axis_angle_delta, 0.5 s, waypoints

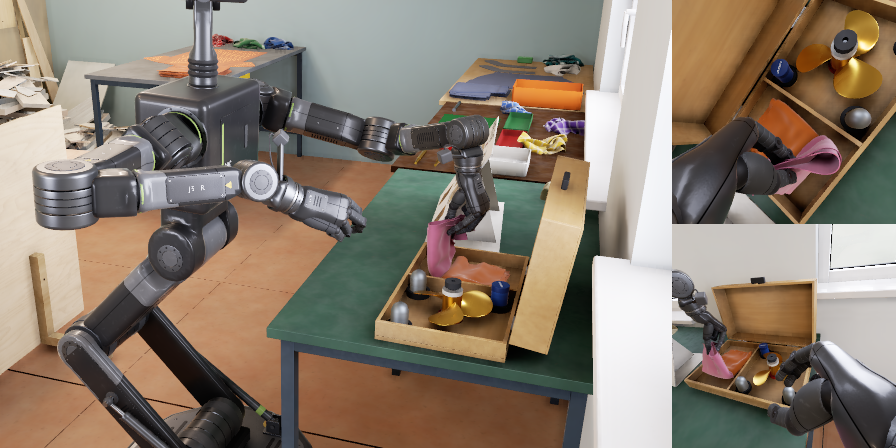R 393 -197 1041, 7 71 -70, 100 -1 8, 30, tips 15 25 124, 23 70 126, 6 69 125, -10 40 66, -22 39 60. L 552 132 937, -50 17 -85, -80 28 52, 0, tips 15 -37 126, 25 -53 126, 7 -52 126, -10 -43 56, -22 -42 51. Base. Camera 785 -1477 1556, -28 89 -36, 95 31 2

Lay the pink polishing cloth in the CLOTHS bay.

right position: 0.0 0.0 0.0; thumb: 0.0 0.0 0.0; middle: 0.0 0.0 0.0; ring: 0.0 0.0 0.0; little: 0.0 0.0 0.0
left position: 5.8 0.2 -3.5; rotation: -0.09 -0.23 0.97 7.9; gripper: 0.0; thumb: 0.2 -1.9 -0.6; index: -0.3 0.8 -0.3; middle: -0.1 0.8 -0.4; ring: 0.0 0.1 0.1; little: 0.0 0.0 0.0
base: 0.0 0.0 0.0
